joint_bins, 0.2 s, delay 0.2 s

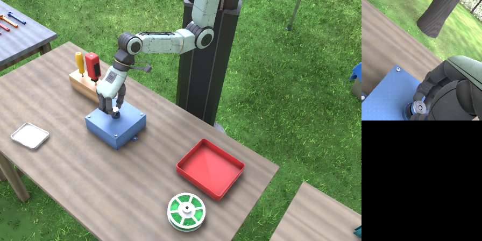R joints 41 -1 109 11 -73 -17, 477 -268 110, 0 0 -100, 92 -40 0, 17, tips 18 38 148, 30 75 149, 7 73 148, -14 49 72. Torso joints 783. Camera 1288 113 1021, -67 -10 -74, -22 97 7

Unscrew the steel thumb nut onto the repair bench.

139 136 119 158 113 77 5 128 125 129 128 129 128 128 129 128 128 128 127 128
